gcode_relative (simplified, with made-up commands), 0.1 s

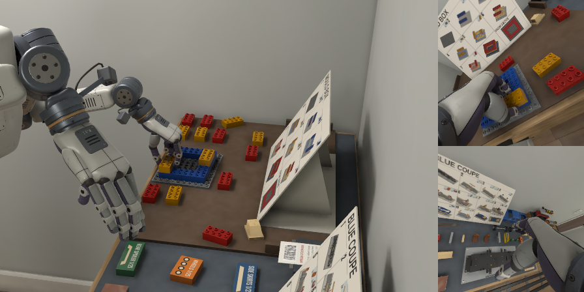R 620 -68 1223, 0 0 -100, 100 0 0, 96, tips 15 -12 123, 21 106 124, 4 106 125, -13 107 122, -28 104 102. L 180 515 909, 1 3 -100, -88 -48 -2, 14, tips 15 -26 124, 15 -66 124, 6 -45 62, -10 -43 56, -22 -42 51. Base. Camera 1239 -589 1742, -56 70 -45, 77 63 2

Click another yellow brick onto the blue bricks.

T2 G91 G1 X0.1 Y-0.2 Z2.9 A0.0 B0.0 C0.0 S0.0
T2 M100 (thumb) -2.2 17.2 7.1
T2 M100 (index) -3.2 -16.2 7.4
